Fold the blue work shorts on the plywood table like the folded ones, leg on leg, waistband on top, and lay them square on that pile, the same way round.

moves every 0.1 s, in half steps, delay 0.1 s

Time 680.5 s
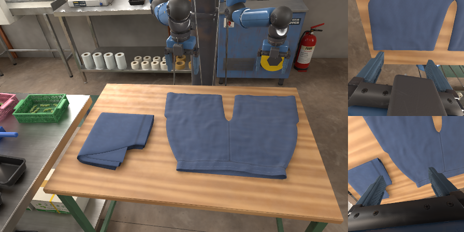C542 R498629451500600500594500467094e480593526 L592654478500600500406500533094e566613551

hold
E492499
E473498
E444496
E413494
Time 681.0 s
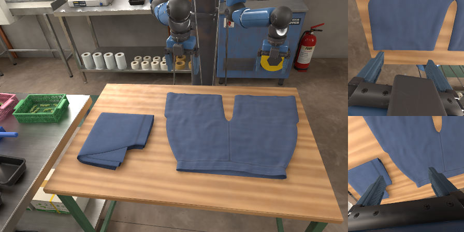C542 R498629451500600500594500467094e480593526 L592654478500600500406500533094e566613551

E385491
E363490
E349488
E344488
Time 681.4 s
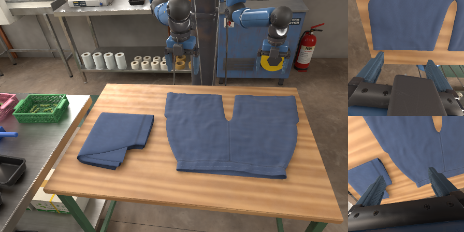C542 R498629451500600500594500467094e480593526 L592654478500600500406500533094e566613551

E348488
E361490
E382491
E410493
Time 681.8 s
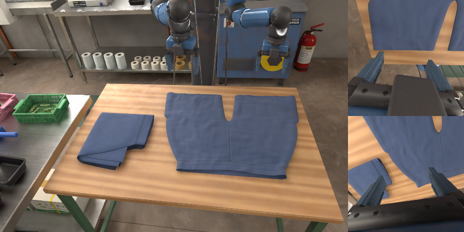C542 R498629451500600500594500467094e480593526 L592654478500600500406500533094e566613551

E443496
hold
hold
hold
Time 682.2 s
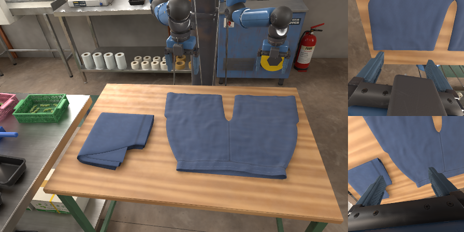C542 R498629451500600500594500467094e480593526 L592654478500600500406500533094e566613551

hold
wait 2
R488500502498508499500 L487496501499508502500
R477502504496514499500 L471494503499514504500
R470504505495518496500 L464494505499518504500
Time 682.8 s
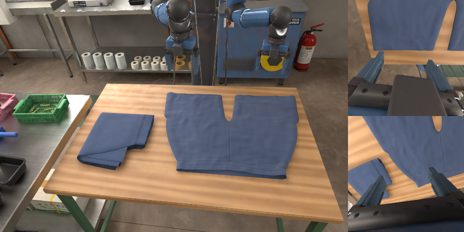C542 R497629452500600499593500464094e479594526 L591653478499600500407500536094e566613551

R470504505495520496500 L461492506497520503500
R466504504494522498500 L459492505496522505500
R466504504493522497497 L457492505498522506497
R464504505493524495500 L455492504498524506500
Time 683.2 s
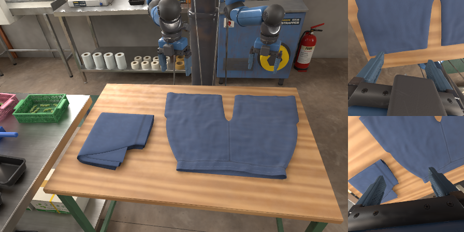C542 R490630452502600495587496451094e476597530 L582652479496600498413498549094e565612555

R461506506493524495500 L453492505498524506500
R459506505493526495500 L450490506498526506500
R459504505493526495500 L448490505495526507500
R457504506493528497500 L446490506495528507500
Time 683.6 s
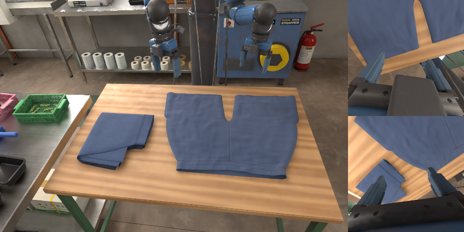C542 R482631453504599489576490436091e471600534 L572650480492600497424496565091e566612558

R454504507491528496500 L444488506497528507500
R453504509491530494500 L444488506497530507500
R452504507491530494500 L441490507497530507500
R450504508491530494500 L441490507497532507500
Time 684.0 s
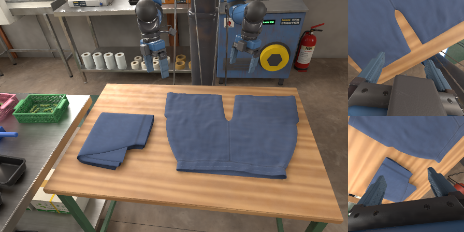C542 R472632455505598482559483422091e467603540 L560648481487599497440495580091e568612560

R449504510491532494497 L439488506495532507497
R448504512493534495500 L437486507495532507500
R448502512493532497500 L438488510496532509500
R446502511491532496500 L437488507496532509500
